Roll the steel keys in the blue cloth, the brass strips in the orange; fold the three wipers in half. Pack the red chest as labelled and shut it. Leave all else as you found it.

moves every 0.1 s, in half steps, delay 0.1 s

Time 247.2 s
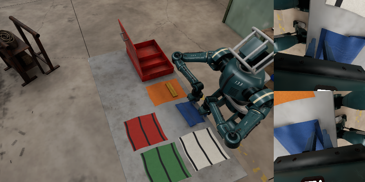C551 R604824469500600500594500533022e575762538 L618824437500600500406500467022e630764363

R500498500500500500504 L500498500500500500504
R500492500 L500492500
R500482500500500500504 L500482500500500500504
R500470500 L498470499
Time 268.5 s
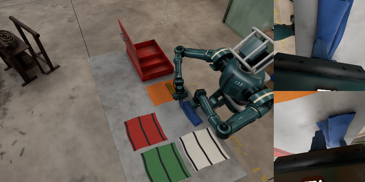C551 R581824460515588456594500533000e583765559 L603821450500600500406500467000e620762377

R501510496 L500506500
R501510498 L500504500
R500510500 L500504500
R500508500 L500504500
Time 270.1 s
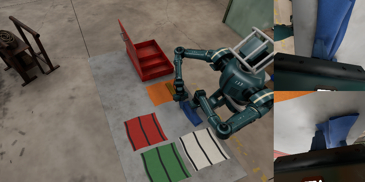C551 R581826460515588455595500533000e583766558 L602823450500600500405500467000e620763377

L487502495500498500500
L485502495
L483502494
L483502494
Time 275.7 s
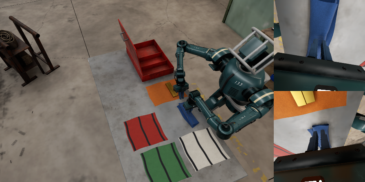C551 R584814474511595470594500533012e586758566 L593816443500600500406500466012e621759374

R550500467530500511500e448490414 L556490467
R558500461530500511506e448490396 L567492460501500498506
R567500454530500511500e451490374 L574492454
R567500454528500510500e462490368 L575494457
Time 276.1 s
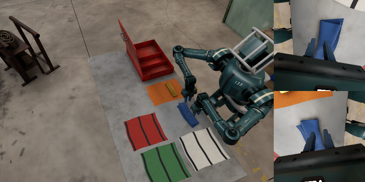C551 R598814464501600495594500533024e575756542 L609814433500600500406500467024e629757363

R542500471517500506500 L548498473
L516500491
hold
hold
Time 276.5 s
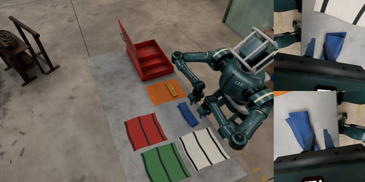C551 R602814462499600500594500533024e573755531 L613814431500600500406500467024e633757358

hold
hold
hold
R501500498
hold
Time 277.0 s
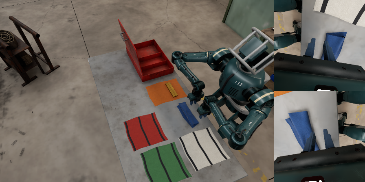C551 R602814462500600500594500533024e573755531 L613814431500600500406500467024e633757359

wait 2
B500499500
B500496500
B500492500
B500488500
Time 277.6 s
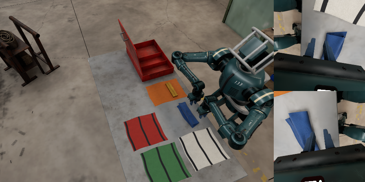C551 R602814463500600500594500533024e572755533 L613814432500600500406500467024e632757360

B500484500
B500480500
B500476500
B500473500
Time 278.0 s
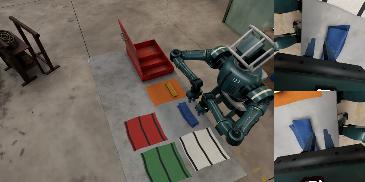C551 R599814470500600500594500533024e569755541 L610814439500600500406500467024e629757368

B500471500
B500469500
B500466500
B500464500
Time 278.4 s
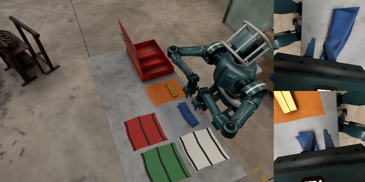C551 R594814484500600500594500533024e565755554 L605814453500600500406500467024e625757381

B500464500
B500463500
B500463500
B500463500
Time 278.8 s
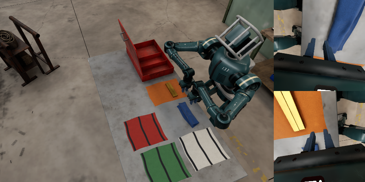C551 R588814500500600500594500533024e559755569 L599814469500600500406500467024e619757397

B500464500
B500465501
B500467500
B500469500
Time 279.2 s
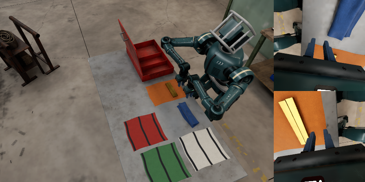C551 R583814515500600500594500533024e554755584 L594814484500600500406500467024e614757411

B500471500
B500474500
B500477500
B500481500
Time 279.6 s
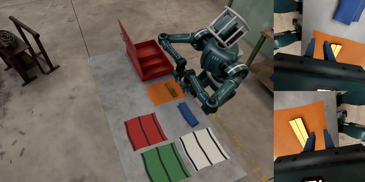C551 R579814526500600500594500533024e550755595 L590814495500600500406500467024e610757423

B500485500
B500488500
B500492500
hold
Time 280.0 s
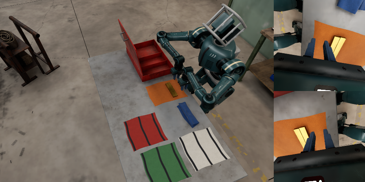C551 R578814531500600500594500533024e548755600 L589814500500600500406500467024e608757428

hold
hold
hold
hold
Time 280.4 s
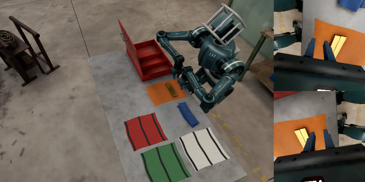C551 R578814531500600500594500533024e548755600 L589814500500600500406500467024e608757428

R504518499 L503518499
R508534501 L506536500
R508538501 L506540500
R508534503 L504534499
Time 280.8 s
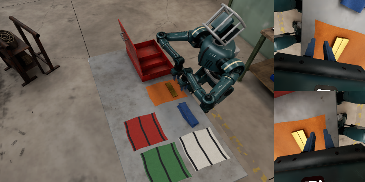C551 R579821531500600500594500533024e548758600 L590821500500600500406500467024e609760428

R506528502 L504528499
R504522501 L503522499
R502516501 L500518500
R502514501 L500514500
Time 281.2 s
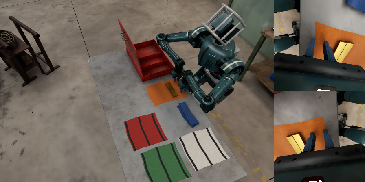C551 R580825531500600500594500533024e549761599 L590825500500600500406500466024e610763428

R500510500 L500510500
R500508500 L500508500
R500506500 L500506500
R500504500 L500504500
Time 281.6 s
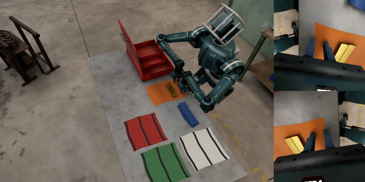C551 R580827531500600500594500533024e549762599 L590827500500600500406500467024e610764428

hold
hold
R498504499500500500494 L498504499500500500495
L498504499500500500490
R496504499 L498504499
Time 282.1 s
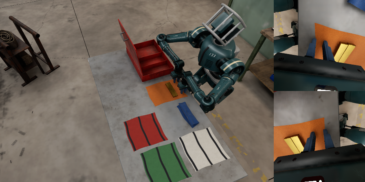C551 R580827531500600500594500533018e549763599 L590827500500600500406500467015e610764428

R496504499500500500493 L498504499500500500497
R496504499 L496504499
R496504499500500500497 L496504499500500500497
L496504499
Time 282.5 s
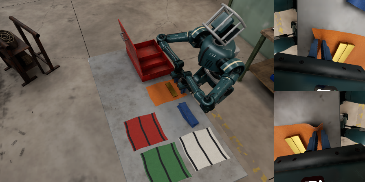C551 R579827531500600500594500534008e549762599 L589827499499600500406499467008e610764428

R496504501500502500497 L496504499501500498497
R494504500
R496504501503500499505 L499504497500500500505
R496504501 L497504497
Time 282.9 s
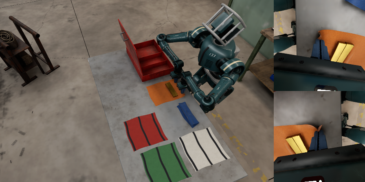C551 R578827530500600500594500533004e549762599 L588827499500600500406500467004e610764428

R496504499500500500495 L497504497500500500495
R496504499
R496504501 L497504497
hold
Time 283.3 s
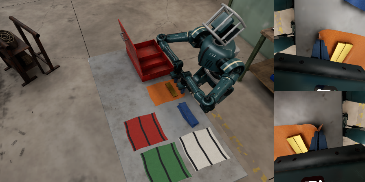C551 R578827530500600500594500533001e549762599 L588827499500600501406500467001e610764428

hold
L499504497498500499500
hold
hold
hold
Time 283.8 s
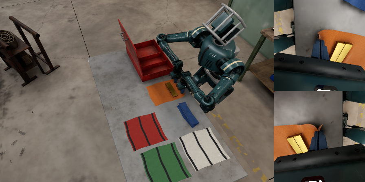C551 R578827530500600500594500533001e549762600 L588827499500600500406500467001e610764428

R497494501 L499494497
R496484501 L499484497
R494480498 L496478499
R494480498 L494478498
R492480497501500496500 L492482497501500496500
